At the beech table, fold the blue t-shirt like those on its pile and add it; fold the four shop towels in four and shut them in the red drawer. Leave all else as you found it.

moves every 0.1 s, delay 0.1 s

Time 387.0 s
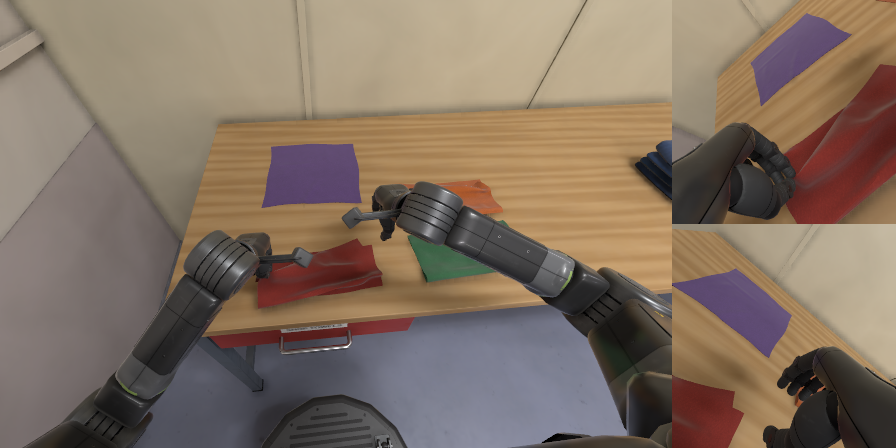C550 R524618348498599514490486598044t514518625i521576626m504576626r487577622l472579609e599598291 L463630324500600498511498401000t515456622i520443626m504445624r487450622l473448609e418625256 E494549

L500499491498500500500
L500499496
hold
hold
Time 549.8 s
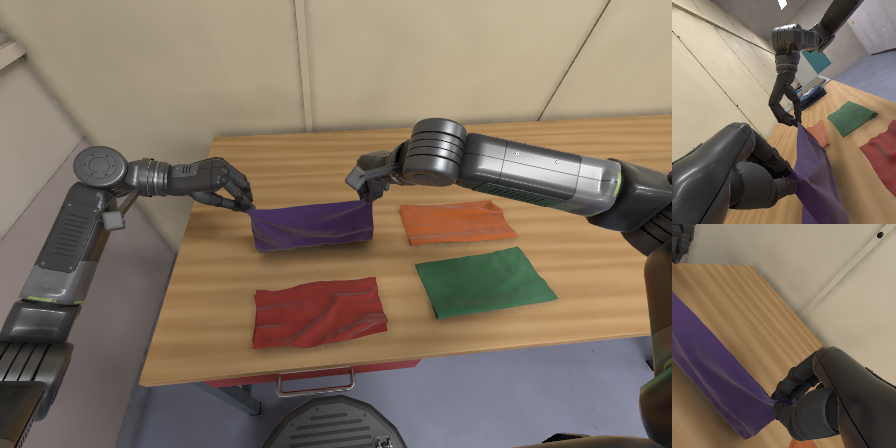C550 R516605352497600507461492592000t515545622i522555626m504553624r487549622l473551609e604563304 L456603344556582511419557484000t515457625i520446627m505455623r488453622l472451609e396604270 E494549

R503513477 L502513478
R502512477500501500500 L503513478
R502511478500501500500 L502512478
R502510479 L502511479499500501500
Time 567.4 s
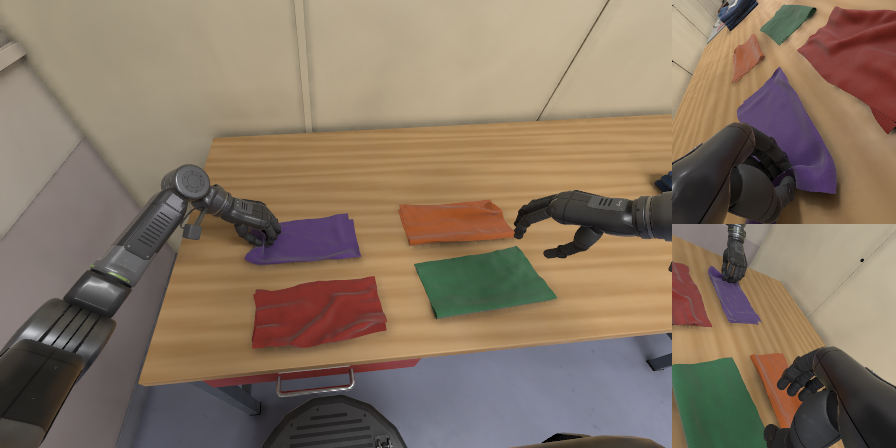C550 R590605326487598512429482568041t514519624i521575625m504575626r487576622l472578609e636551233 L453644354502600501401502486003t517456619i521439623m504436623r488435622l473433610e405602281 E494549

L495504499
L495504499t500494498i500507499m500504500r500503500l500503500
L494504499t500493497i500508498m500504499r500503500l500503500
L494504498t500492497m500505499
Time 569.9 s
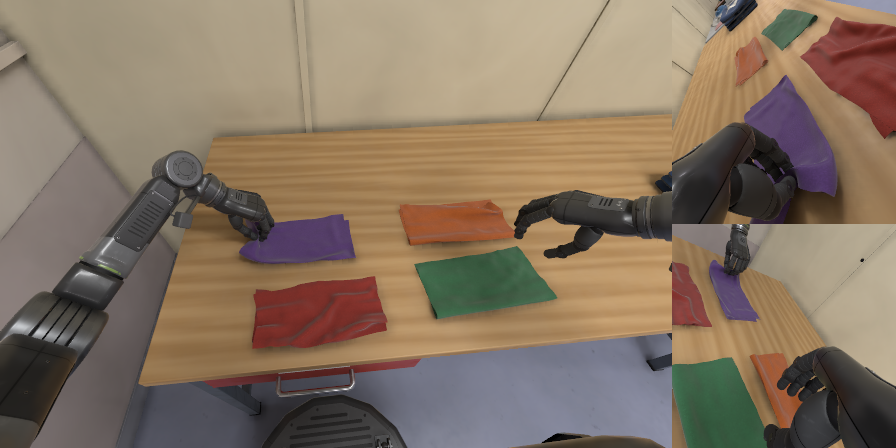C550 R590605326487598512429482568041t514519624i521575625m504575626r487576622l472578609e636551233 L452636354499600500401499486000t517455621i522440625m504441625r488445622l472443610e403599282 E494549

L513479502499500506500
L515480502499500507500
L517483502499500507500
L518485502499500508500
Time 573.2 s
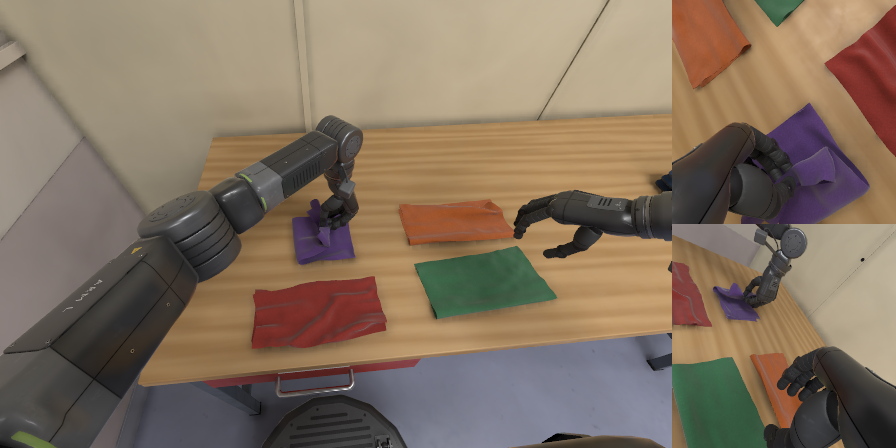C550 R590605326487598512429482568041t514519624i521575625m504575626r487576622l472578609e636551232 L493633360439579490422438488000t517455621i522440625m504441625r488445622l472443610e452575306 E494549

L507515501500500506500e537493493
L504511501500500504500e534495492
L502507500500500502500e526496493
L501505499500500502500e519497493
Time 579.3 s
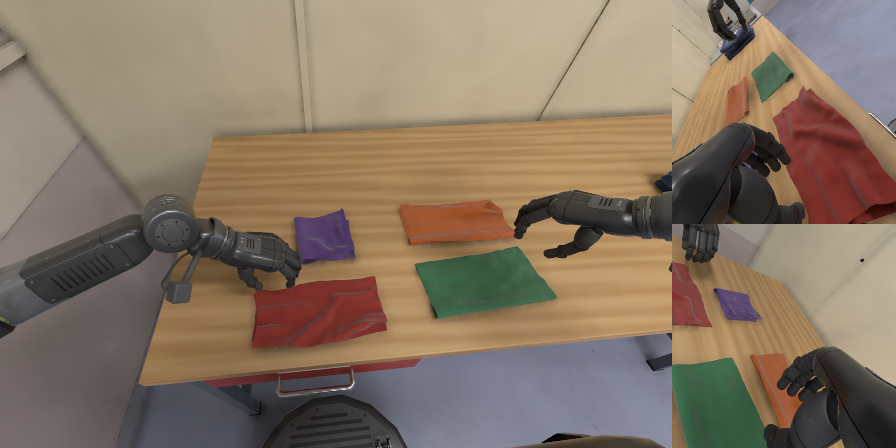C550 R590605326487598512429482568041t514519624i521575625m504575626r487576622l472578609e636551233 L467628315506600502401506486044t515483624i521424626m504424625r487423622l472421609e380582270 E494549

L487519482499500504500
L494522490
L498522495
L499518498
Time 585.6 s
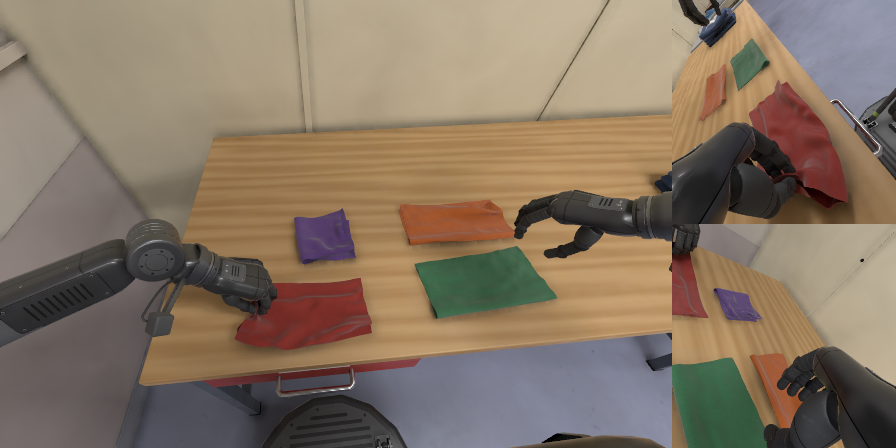C550 R590605326487598512429482568041t514519624i521575625m504575626r487576622l472578609e636551233 L461633307496600499401496486000t517456622i522442626m504443625r487448622l473447609e375581263 E494549

L517482502499500508500
L518485502499500508500m500507497
L518488502499501508500
L519489502499500508500
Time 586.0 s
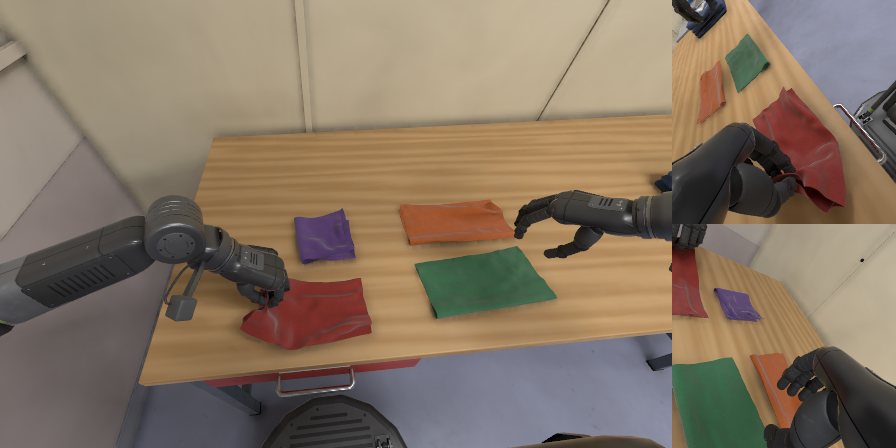C550 R590605326487598512429482568041t514519624i521575625m504575626r487576622l472578609e636551233 L467626308485599498402485486000t517456622i522442626m504443625r488449622l473447609e381580274 E494549

L521490503499500507500
L522492503499500507500
L519495502499500507500l500501500
L516496501500500506500
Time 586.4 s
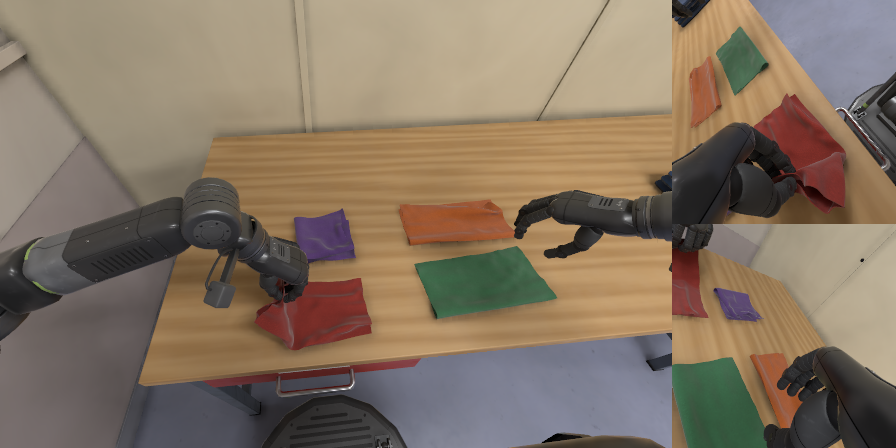C550 R590605326487598512429482568041t514519624i521575625m504575626r487576622l472578609e636551233 L475622309475597496404475487000t517456622i522442626m503444625r488449622l473447609e391580285 E494549

L512497501500500504500
L508498501
hold
L500500500
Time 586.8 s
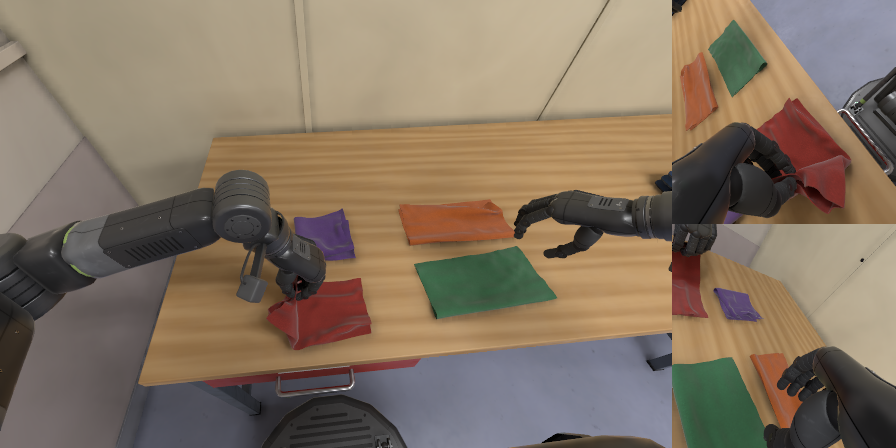C550 R590605326487598512429482568041t514519624i521575625m504575626r487576622l472578609e636551233 L480621309469595496406469487000t517456622i522442626m503444625r488449622l473448609e398579291 E494549

hold
hold
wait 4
L501499500499500501500
L504500501499500502500
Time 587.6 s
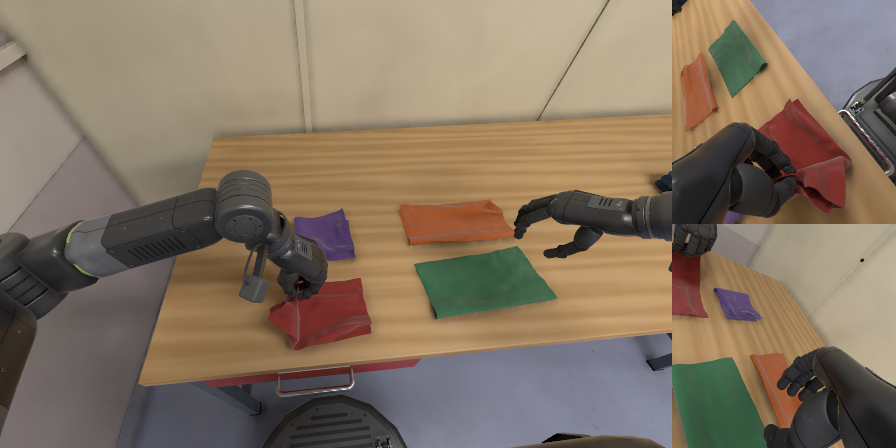C550 R590605326487598512429482568041t514519624i521575625m504575626r487576622l472578609e636551233 L481621309469595496406469487000t517456622i522442626m503444625r488449622l473448609e398579291 E494549

L509501501500500503500
L512501502500500504500
L517502502499500506500
L519505502499500507500e530495517
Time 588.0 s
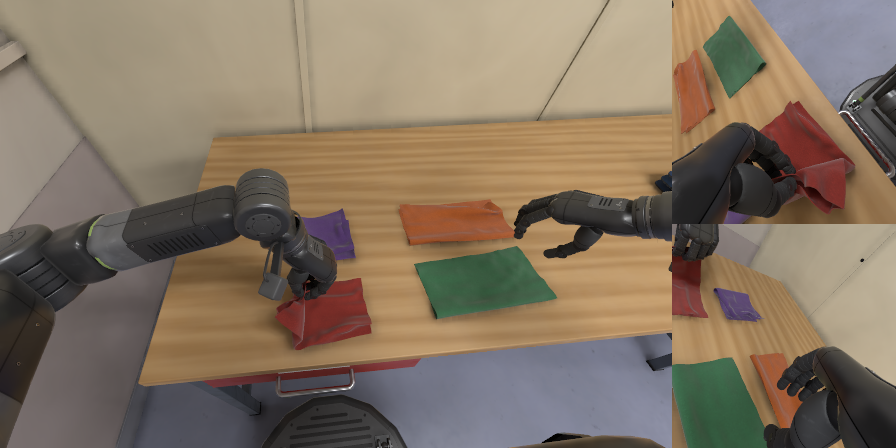C550 R590605326487598512429482568041t514519624i521575625m504575626r487576622l472578609e636551233 L485621310464593495408464487000t517456622i522442626m503444625r488449622l473448609e403579295 E494549

L521507502499500508500
L520507502499500508500
L519508502499500508500
L518510502499500508500
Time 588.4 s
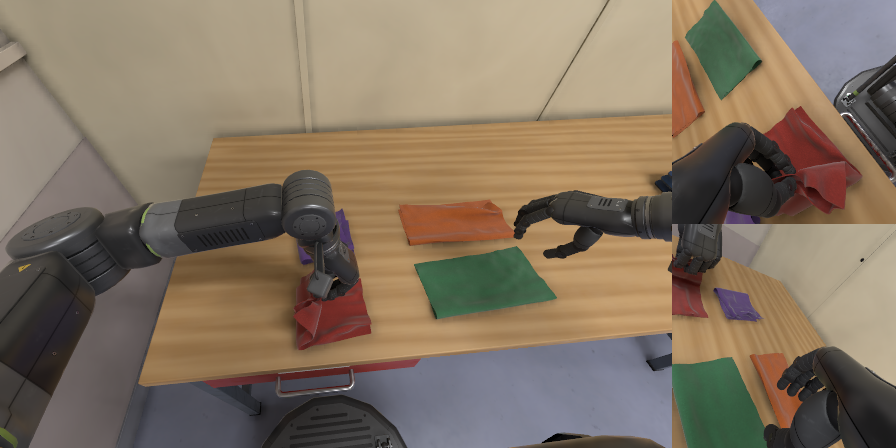C550 R590605326487598512429482568041t514519624i521575625m504575626r487576622l472578609e636551233 L493624311454588493412453488000t517456622i522442626m503444625r488449622l473448609e416578301 E494549

L517512502500500508500
L517514501500500507500
L516515501499500507500
L514517501499500507500
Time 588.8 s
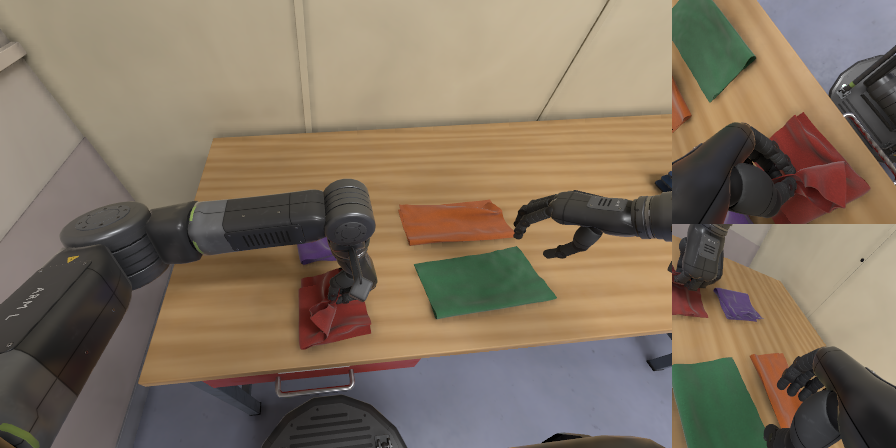C550 R590605326487598512429482568041t514519624i521575625m504575626r487576622l472578609e636551233 L500629311444583492418444489000t517456622i522442626m503444625r488449622l473448609e428578305 E494549

L512518501499501507500
L511518501500501507500
L508516500500500505500t501484493
L505513500500500504500
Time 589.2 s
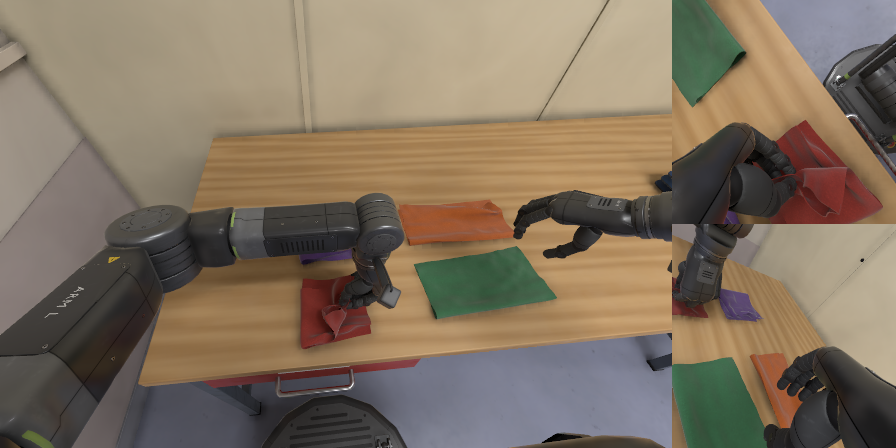C550 R590605326487598512429482568041t514519624i521575625m504575626r487576622l472578609e636551233 L505637312436576491424435490000t517456622i522442626m503444625r488449622l473448609e439580305 E494549

L503509500
L502505500500500501500
Lr500501500
hold
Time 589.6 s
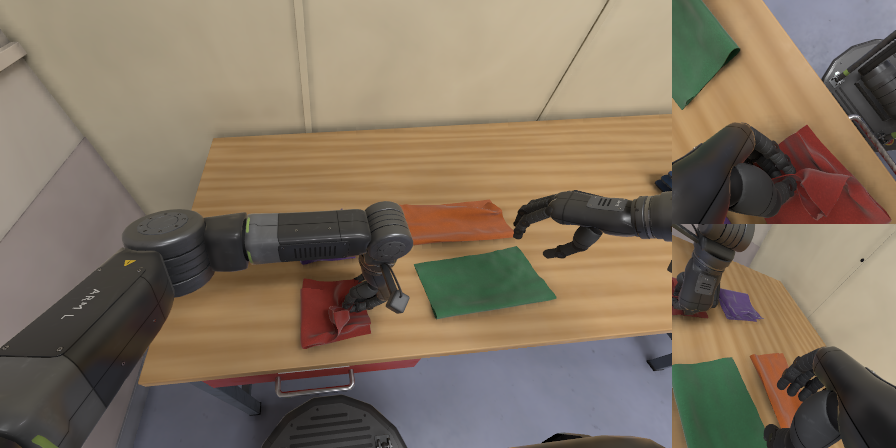C550 R590605326487598512429482568041t514519624i521575625m504575626r487576622l472578609e636551233 L506640312434574491426433490000t517456622i522442626m503444625r488449622l473448609e443582305 E494549

L499499500500500500500
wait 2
L499500500500500499500t500486494i499513495m501505498r500499500l500499500
L500500499500500496500t499495498i499508497m501502499r500496500l499496500
L501499499501500493500t498506501i499501499m501497500r500492500l499492500
L502498500501500489500t498509502i499499499m500497500r500492500l500492500
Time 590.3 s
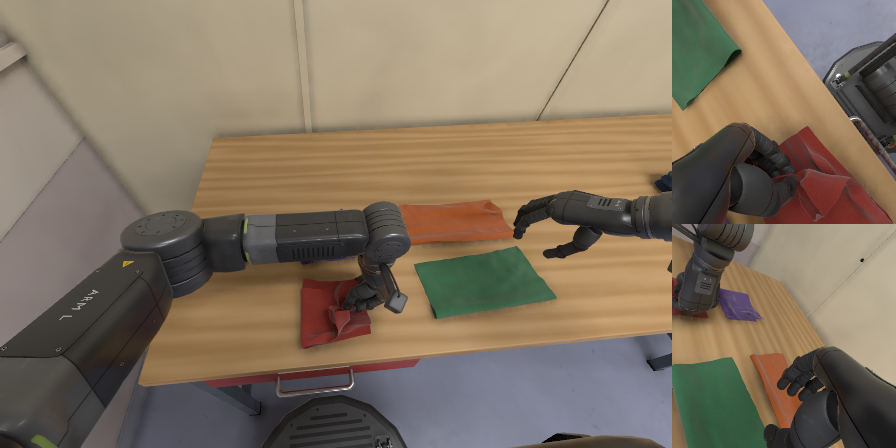C550 R590605326487598512429482568041t514519624i521575625m504575626r487576622l472578609e635551233 L506640312436576491424435490000t517457622i522442626m504444625r488448622l472446609e442582305 E494549

L502498500502500487500t498514502i500494500m500492500r500491500l500493500
L503499500502500486500t499508501i500496500m500497500r500496500
L503499500502500485500t500508500i500493500m500494500r500493500l500492500
L503499500502500485500t500502500i500498500m500498500r500497500l500496500
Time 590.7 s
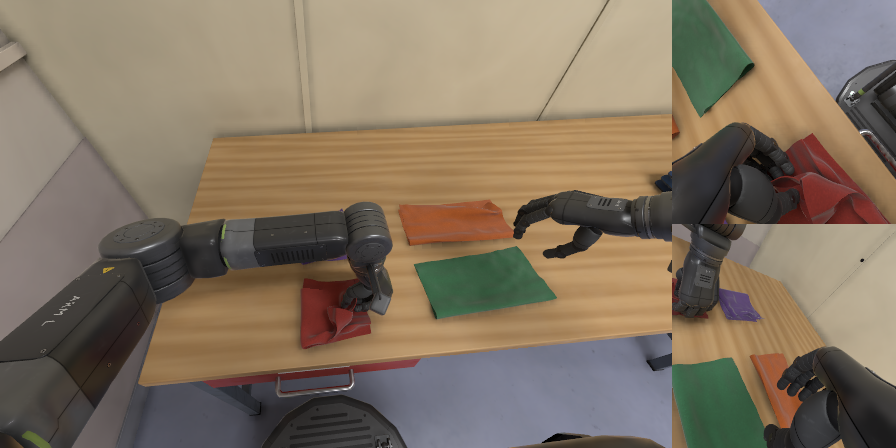C550 R590605326487598512429482568041t514519624i521575625m504575626r487576622l472578609e636551233 L508640312451587493414450488015t514469624i521438625m504438625r487439622l472437609e435584303 E494549

L503499499502500485500t500506500i500493500m500494500r500493500l500493500
L504499498502500485500t500503500i500497500m500497500r500497500l500497500
L504499498502500485500t500507500i500494500m500494500r500493500l500493500
L505499499502500485500t501502500i500498500m500498500r500498500l500498500e483509491
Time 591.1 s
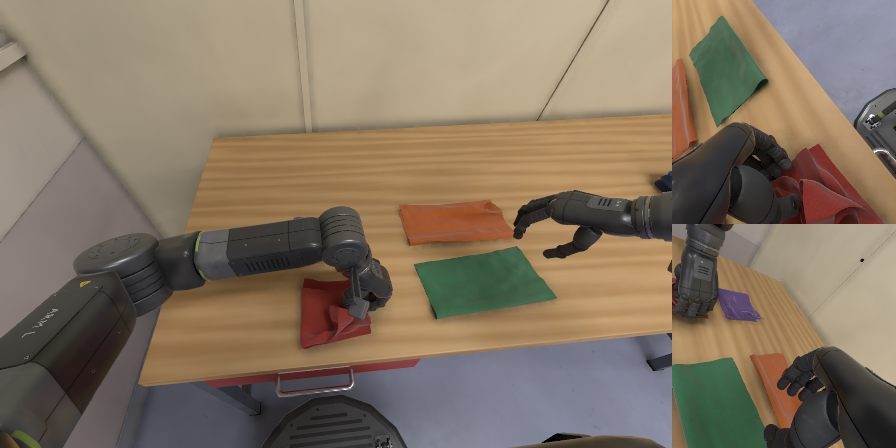C550 R590605326487598512429482568041t514519624i521575625m504575626r487576622l472578609e636551233 L511640312470595496406470487026t514474624i521432625m504433625r487432622l472430609e427589300 E494549

L506498499502500485500t501506500i500494500m500494500r500494500l500494500
L507498499502500485500t500502500i500498500m500497500r500498500l500498500
L508498498502500485500t500506500i500494500m500494500r500494500l500494500
L510499499501500486500t500503500i500498500m500498500r500498500l500498500
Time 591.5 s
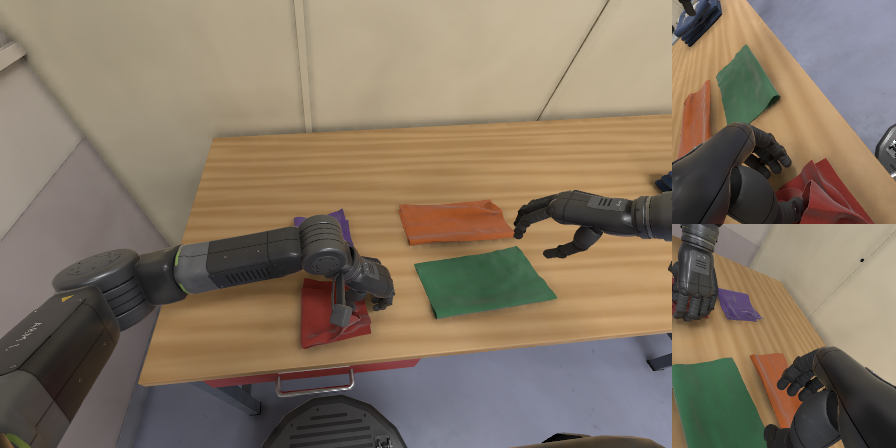C550 R590605326487598512429482568041t514519624i521575625m504575626r487576622l472578609e636551233 L515640312490600499401490487036t515478624i521428625m504427625r487427622l472425609e420593296 E494549

L513499499501500486500t500504500i500496500m500496500r500496500l501496500
L516498500502500487500
L514497500502500489500t500502500i500498500
L511496500501500492500l500499500
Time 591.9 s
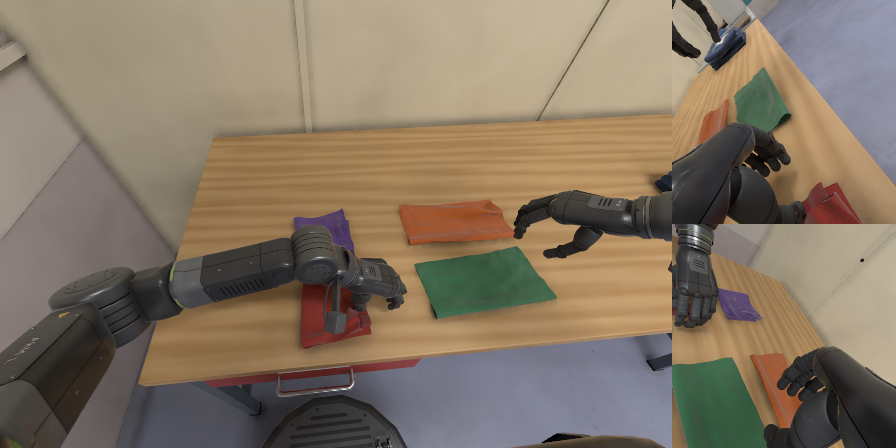C550 R590605326487598512429482568041t514519624i521575625m504575626r487576622l472578609e636551233 L521639312509600501401509487044t515482624i521424625m504423625r487423622l473421609e417598291 E494549

L507494499500500494500t500501500
L504490499501500495500
L502487499501500496500
L502484500500500497500
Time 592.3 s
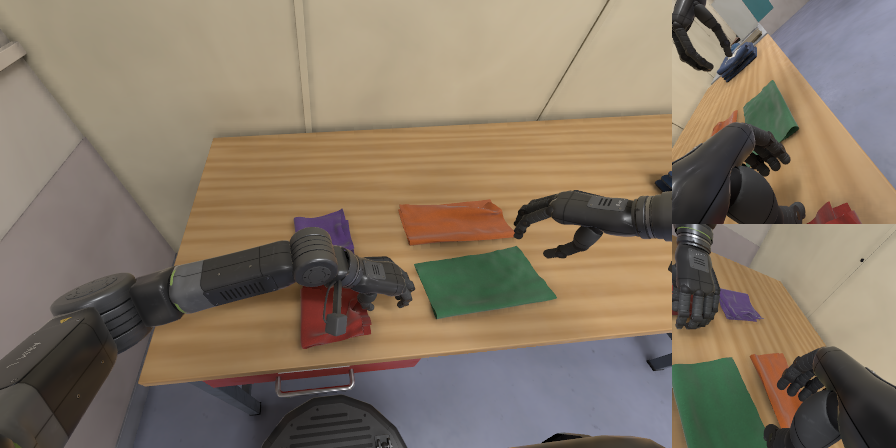C550 R590605326487598512429482568041t514519624i521575625m504575626r487576622l472578609e636551233 L524636311517599502402517487045t515483624i521423625m504423625r487423622l473420609e417600290 E494549

L502480500500500497500
L502477500500500497500
L500476500500499497500
L499478500500500497500
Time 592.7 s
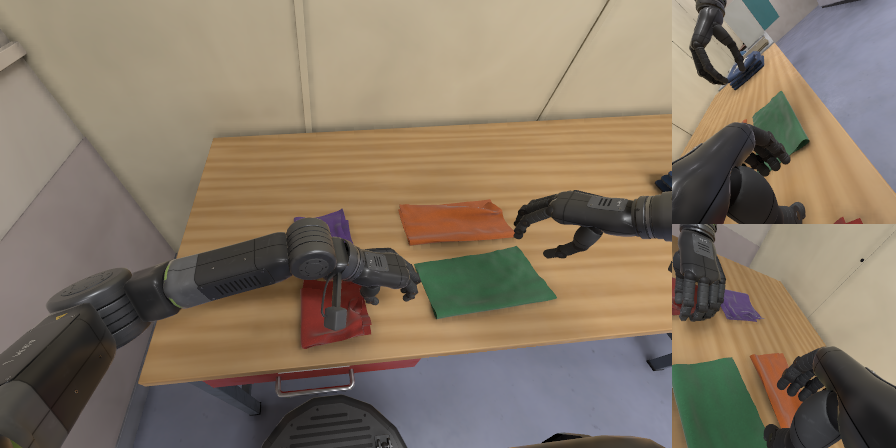C550 R590605326487598512429482568041t514519624i521575625m504575626r487576622l472578609e636551233 L526628311521598502403521487045t515483624i521423625m504423625r487423622l473420609e417598291 E494549

L499482499
L499488500501500499500
L500493500
hold
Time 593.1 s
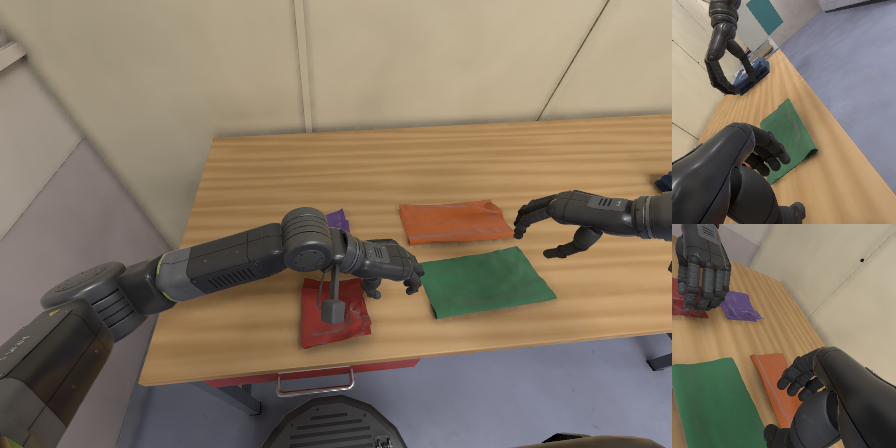C550 R590605326487598512429482568041t514519624i521575625m504575626r487576622l472578609e636551233 L526622311523597503404524487045t515483624i521423625m504423625r487423622l473420609e416596292 E494549

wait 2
L498500500
hold
B500499500
L498499500
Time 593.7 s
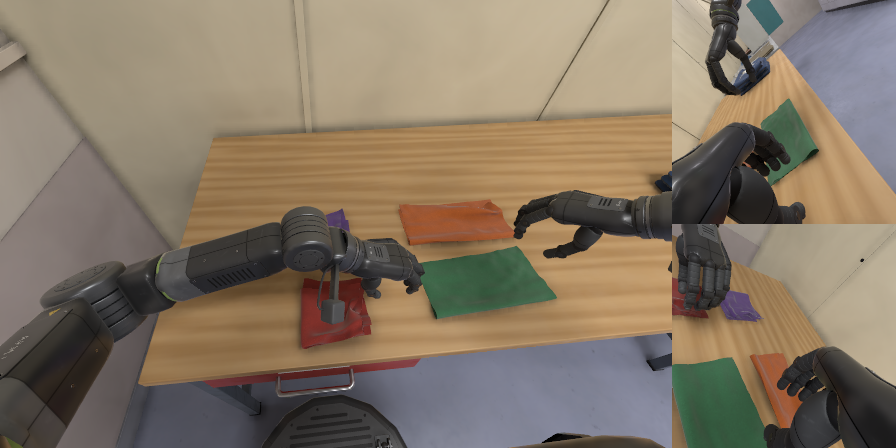C550 R590605326487598512429482568041t514519624i521575625m504575626r487576622l472578609e636551233 L526622311523597503404523487045t515483624i521423625m504423625r487423622l473420609e416596292 E494549

L497499500 B500498500
L496499499 B500497500
L495500499 B500496500
L495500499 B500496500
